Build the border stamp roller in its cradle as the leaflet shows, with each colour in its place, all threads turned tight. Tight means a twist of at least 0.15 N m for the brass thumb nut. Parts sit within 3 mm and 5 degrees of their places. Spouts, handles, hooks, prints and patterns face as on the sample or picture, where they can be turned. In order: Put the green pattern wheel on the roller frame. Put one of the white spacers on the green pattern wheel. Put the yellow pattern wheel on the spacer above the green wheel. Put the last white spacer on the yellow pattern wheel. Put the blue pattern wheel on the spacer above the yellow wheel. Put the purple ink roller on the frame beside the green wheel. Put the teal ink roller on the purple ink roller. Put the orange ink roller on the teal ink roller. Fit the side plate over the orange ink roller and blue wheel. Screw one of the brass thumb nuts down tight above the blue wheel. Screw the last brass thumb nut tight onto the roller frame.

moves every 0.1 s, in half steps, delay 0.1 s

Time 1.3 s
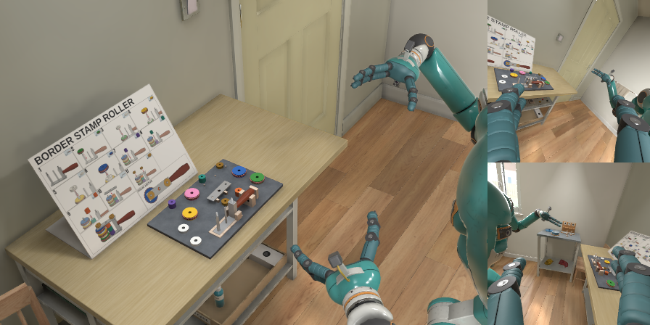C539 R575691549444507417418480553126t500425646i512574647m488574647e652735562 L529691429486507599589457516126t500575645i512426647m488426647e583730331

hold
R500496500 L500496500
R500486500e509480505 L500486500e497492505
R500472500e513464505 L500472500e500482509
R502462501e512454504 L500460500e500472509
R500452500499500502500e511450505 L500452500499500502500e495464506
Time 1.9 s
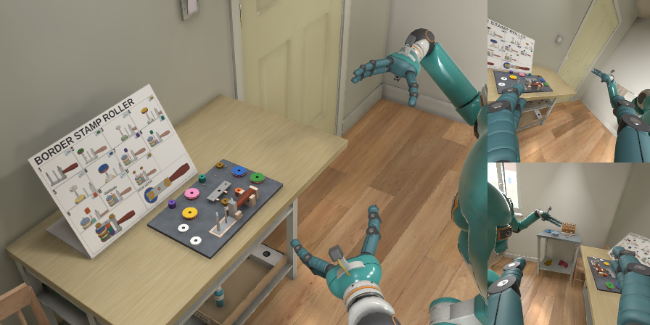C539 R575686549444507417418479553126t500425646i512574647m488574647e653731563 L529686429486507599589457516126t500575645i512426647m488426647e582728332

R500442500e508446511 L502442501e489458504
R500450500e505450507 L502448501e495458502
R500458500502500501500e504456502 L500458500502500501500e503462504
R501458498e503458499 L500460500e504464504
R501458498e503458499 L501458498e502462505
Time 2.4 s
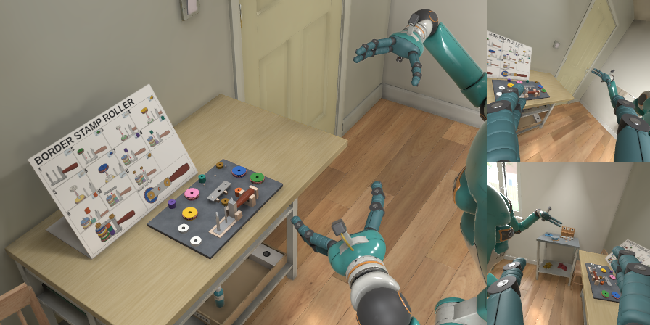C539 R575673549444507417418478553126t500425646i512574647m488574647e655717564 L530672429486506599589458515126t500575645i512426647m488426647e581717333

R502458501e503458499 L501458498e502460505
R502460501e504458497 L500460500e504460504
R500458500e504456497 L500458500499500502500e504458504
R500458500e504454497 L500458500e506458505
R500460500e506454496 L500460500e508456506
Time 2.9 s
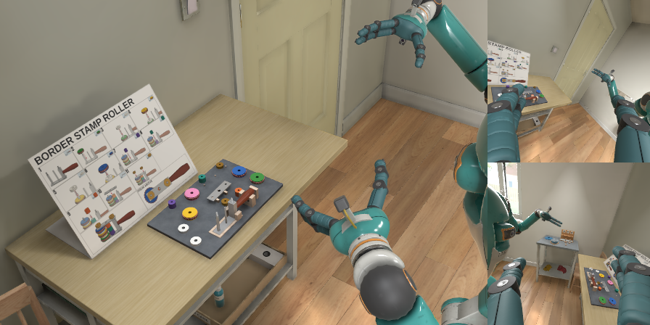C539 R575660548444507417418478553126t500425646i512574647m488574647e655705564 L530660429486506599590459515126t500575645i512426647m488426647e581706334

R500462500e506454496 L500460500e511456505
R499468502e507456495 L500468500e514458507
R497482501e509464491 L497484501499500497500e519466507
R497496501499500497500e507478495 L497498501500500496500e513482505
R497506501 L498506499
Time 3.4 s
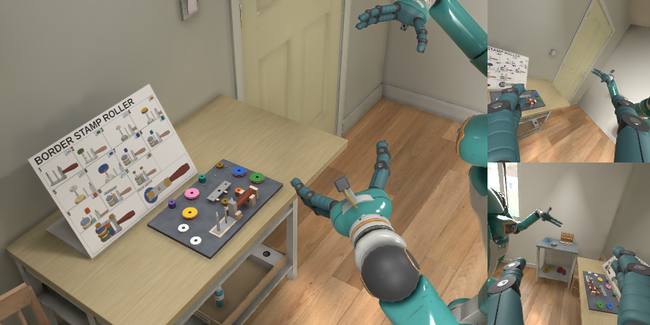C539 R575652548445507417418478553126t500425646i512574647m488574647e657693563 L530651429486506599589458515126t500575645i512426647m488426647e585695336

L498504499498500499500
hold
hold
hold
B501500504
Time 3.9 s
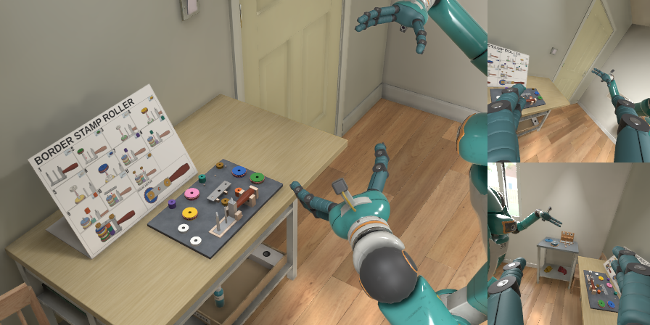C539 R574653549445507417418479553126t500425646i512574647m488574647e657692563 L529653429486507599589457516126t500575645i512426647m488426647e585694336

B504499513
B509499526
B513499539
B517498551
B520498560
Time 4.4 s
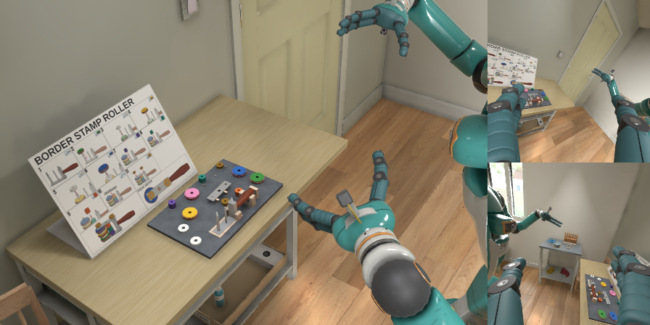C539 R561653544453507412413479545126t500425646i512574647m488574647e645692565 L527653421477507597587457524126t500575645i512426647m488426647e590694334

B522498567
B524498572
B525498573
B524499573
B523499571
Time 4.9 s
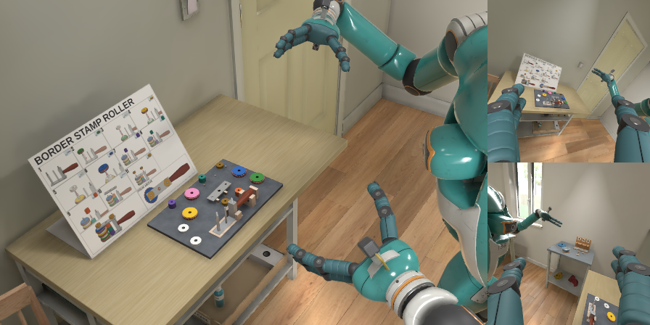C539 R524653524478507403404479520126t500425646i512574647m488574647e601692568 L525653396452507587578457546126t500575645i512426647m488426647e608694330

B522498566
B520498559
B516498550
B512499539
B508499526
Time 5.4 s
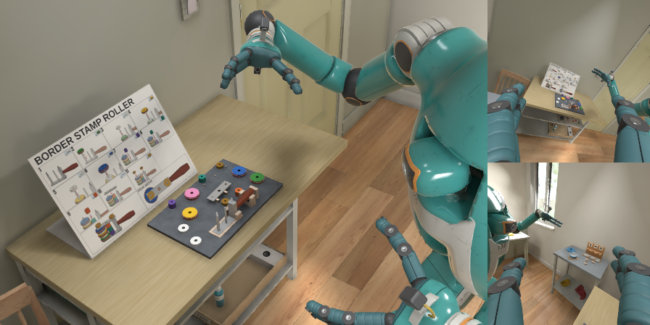C539 R498653500500507400402479498126t500425646i512574647m488574647e562692559 L528653376433507574565457563126t500575645i512426647m488426647e625694330

B504500513
hold
hold
hold
hold
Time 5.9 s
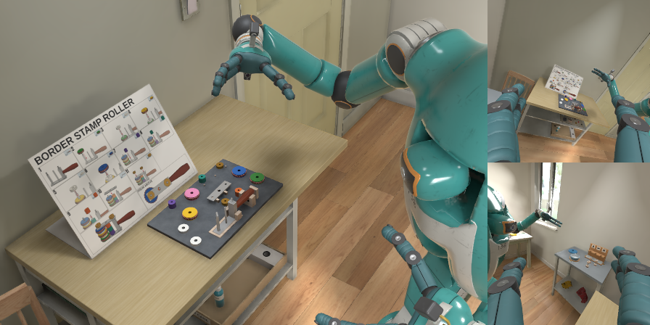C539 R496653496504507400402479495126t500425646i512574647m488574647e554692556 L529652373431507572563457565126t500575645i512426647m488426647e629694330

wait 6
R500500500
hold
hold
hold
hold
Rt500501500i500499500m500499500
R500506504505502498500t500509500i500491500m500491500
R499514511511504496500t500512500i500488500m500488500
R500522518517508493500t500511500i500489500m500489500
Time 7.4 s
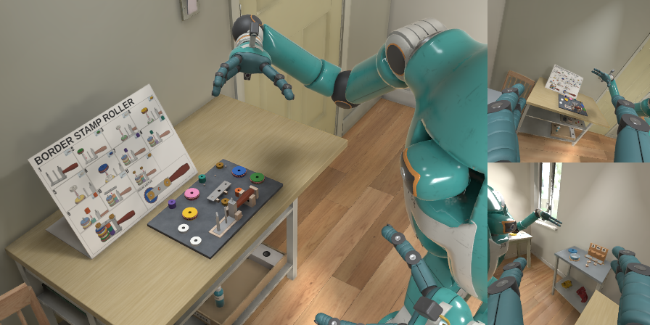C539 R495654496503509400402480495126t500427646i512571647m488571647e554692557 L529652373431507572563457565126t500575645i512426647m488426647e629694330

R501530525523512489500t500508499i500490499m500490499
R502536528526514488500t500507500i500489500m500489500
R501540530529514488500t500506500i500489500m500489500
R498538530530514489500t500506500i500488500m500488500
R498540530530516489500t500507500i500489497m500489497
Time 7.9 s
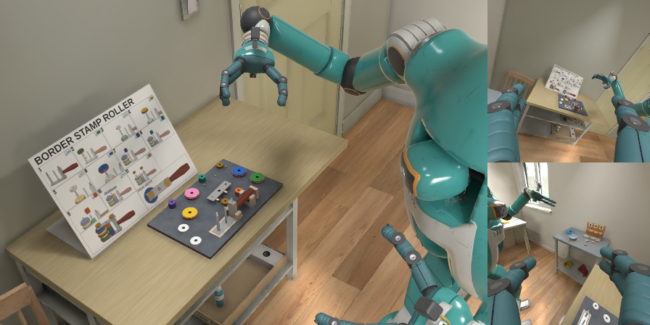C539 R495663503494530405401490503094t500442646i512553647m488553647e561686564 L529652373431507572563457565126t500575645i512426647m488426647e629694330

R499540529529516488500t500507500i500489493m500489493
R499540529529514488500t500508500i500488487m500488487
R498540530530514489500t500509498i500488486m500488486
R498540530531514487500t500509494i500491490m500491490
R499540529531516487500t500509491i500496495m500496495
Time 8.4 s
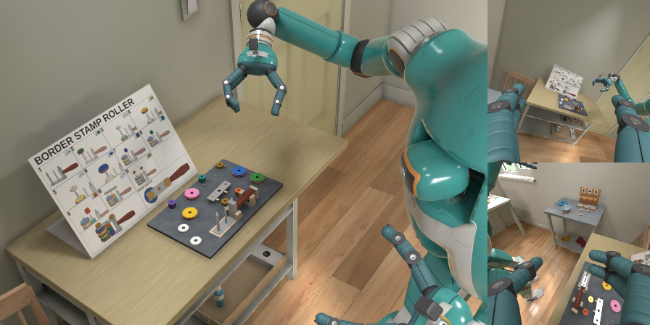C539 R495675512487557419401499515065t500452646i512534635m488534635e567678570 L529652373431507572563457565126t500575645i512426647m488426647e629694330

R499540529530516489500t500510488i500498499m500498499
R499540529529514488500t500512491i500498499m500498499
R499540529529514488500t500512499i500493498m500493498
R499542529530514489500t500499500i500499500m500499500
R497540528530514489500t500498497i500501501m500501501
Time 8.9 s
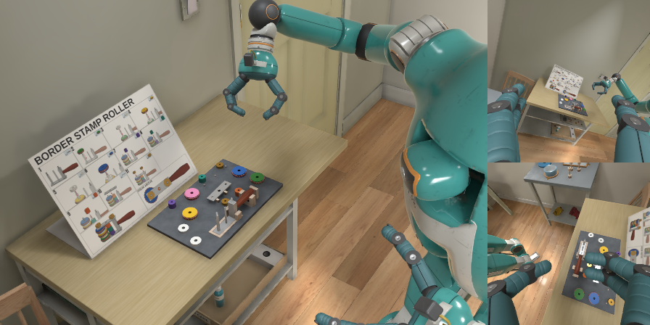C539 R495686521485579440405504530042t500469633i512528630m488528630e569669575 L529652373431507572563457565126t500575645i512426647m488426647e629694330

R497540528531516487500t500498495
R499542529530516486500t500501497i500501500m500501500
R499542529529514488500t500507499i500494498m500494498
R497542528530514489500t500501500i500501500m500501500
R496542525530514489500t500500499
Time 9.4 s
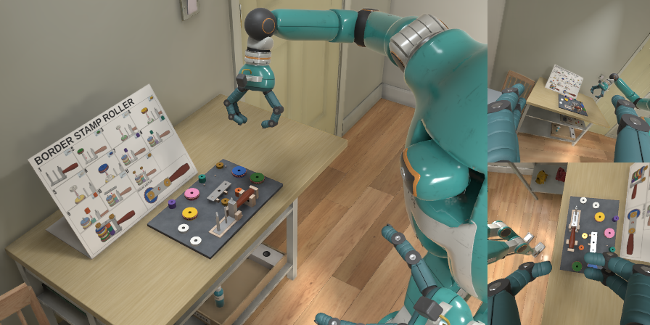C539 R494698530490594467410505544041t500469630i512528630m488528630e567661578 L529652373431507572563457565126t500575645i512426647m488426647e629694330

R498542526529516488500
R497544523529516488500
R496548521528514489500
R497560519520508492500
R499570515509504496500
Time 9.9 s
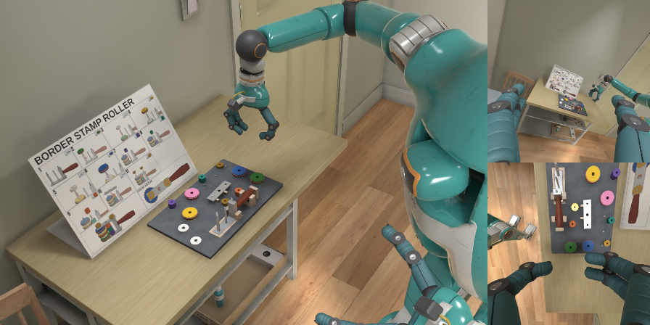C539 R494711537498600496418501557042t500470629i512529631m488529631e559653578 L529652373431507572563457565126t500575645i512426647m488426647e629694330

R500562509
R501540503
R500520500
hold
hold
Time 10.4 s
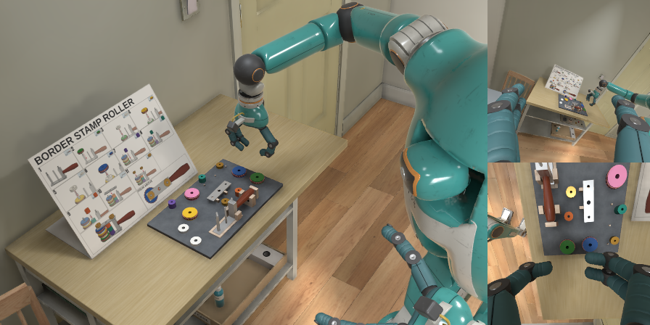C539 R494724539500600500419500559043t500470629i512529631m488529631e557657577 L529652373431507572563457565126t500575645i512426647m488426647e629694330

hold
hold
R500488500500498500500
R502478501500494500500
R504492502500474500500
R505512503500452500500
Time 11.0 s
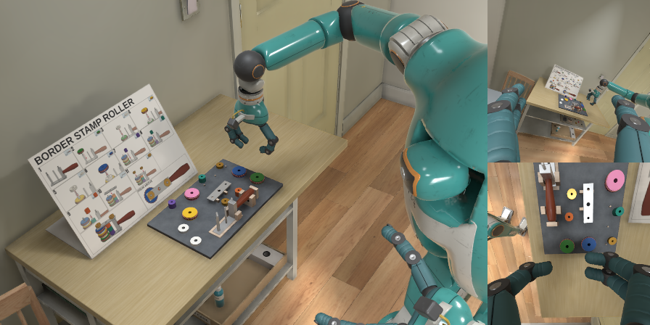C539 R494722539500600500416500555043t500470629i512529631m488529631e558656577 L529652373431507572563457565126t500575645i512426647m488426647e629694330

R504522502502440501500
R504524502502436501500
R504522502500436500500
R504524502500436500500
R504524502500434500500
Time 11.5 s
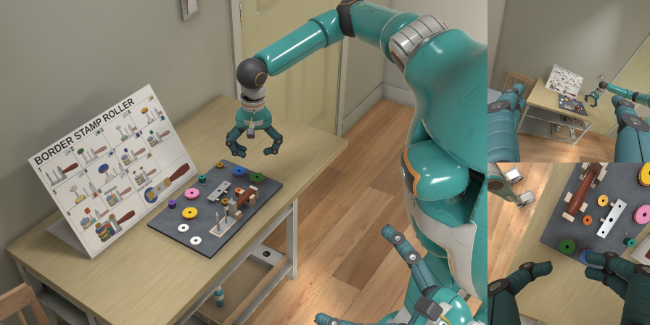C539 R495728540500600500400500500043t500470629i512529631m488529631e558654578 L529652373431507572563457565126t500575645i512426647m488426647e629694330

R502526501499438502500
R502540501499456502500
R502552501502476501500
R500548500502490501500
R500536500
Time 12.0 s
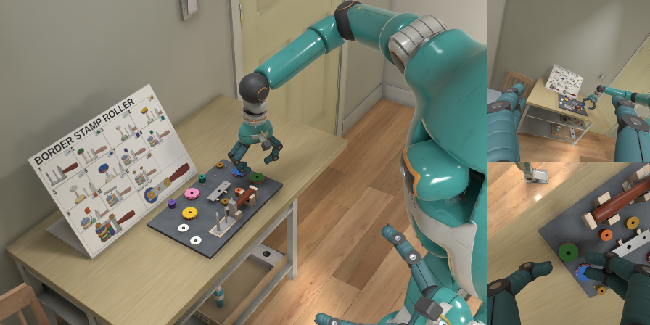C539 R496738540500600500409500459043t500470629i512529631m488529631e557656577 L529652373431507572563457565126t500575645i512426647m488426647e629694330

R500518500
R500506500
hold
hold
hold
R500512500498500499500
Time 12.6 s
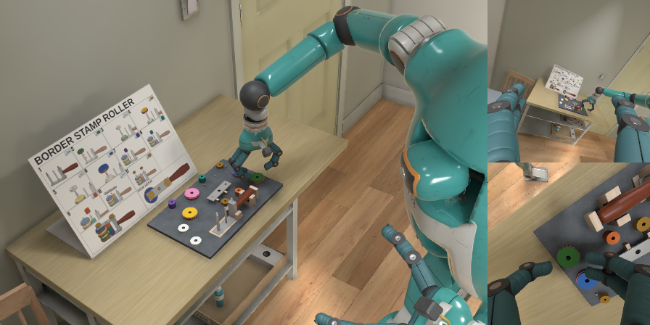C539 R496742540499600500409500459043t500470629i512529631m488529631e556659576 L529652373431507572563457565126t500575645i512426647m488426647e629694330

R500524500
R500528500
R499526502
R502524501
R500516500
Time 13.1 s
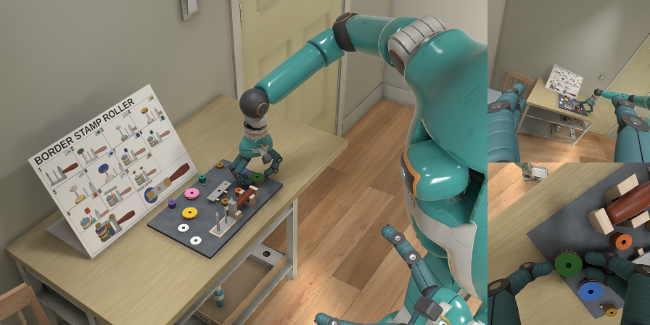C539 R496749540500600500409500459043t500470629i512529631m488529631e556663575 L529652373431507572563457565126t500575645i512426647m488426647e629694330

R500508500
hold
Rt500501501
hold
Rt500506501i500496501m500496501
R502504501
R500500500i500495500m500495500
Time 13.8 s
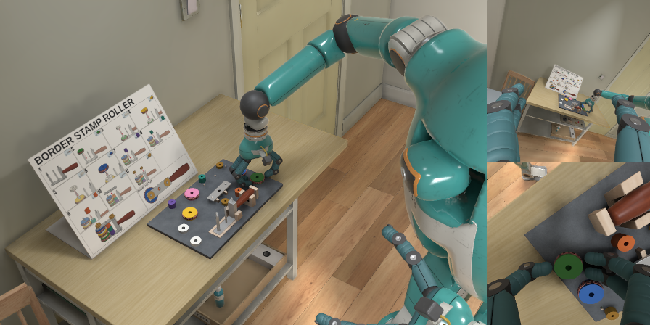C539 R496749540500600500409500459041t500470629i512528631m488528631e556663575 L529652373431507572563457565126t500575645i512426647m488426647e629694330

R500500500t500504500i500495500m500495500
Ri500495500m500495500
Rt500498500i500500499m500498500 L500500500
Rt500500499i500499499m500499499
Rt500503498i500497498m500498498
Rt500506497i500495498m500497498
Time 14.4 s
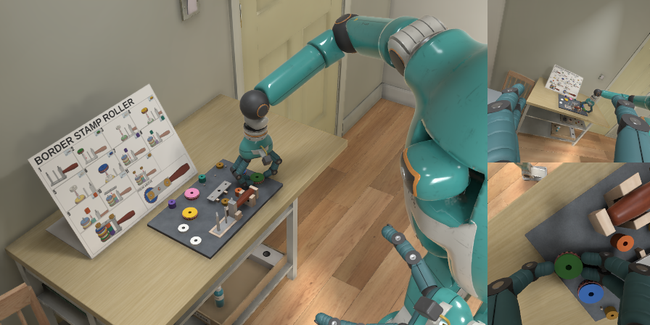C539 R496749540500600500409500459035t500472630i512524631m488523631e556663575 L529652373431507572563457565126t500575645i512426647m488426647e629694330

Rt500505498i500496499
R500498500t500506499i500495499m500495499
R500488500
R500476500
R497458496i500494498
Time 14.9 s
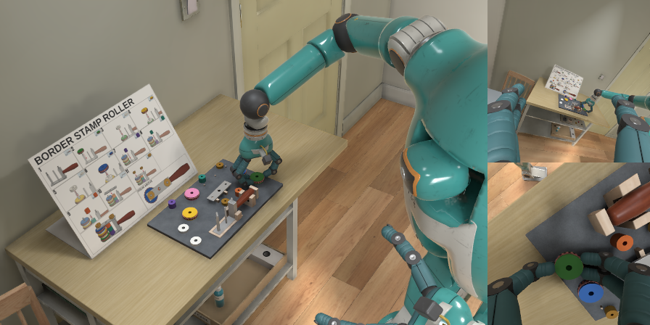C539 R496748540500600500409500459032t500474629i512523631m488523630e556663575 L529652373431507572563457565126t500575645i512426647m488426647e629694330

R496444489501504498500
R489452477501516498500
R482472464498528499500
R479484458498532499500
R478488455500534500500
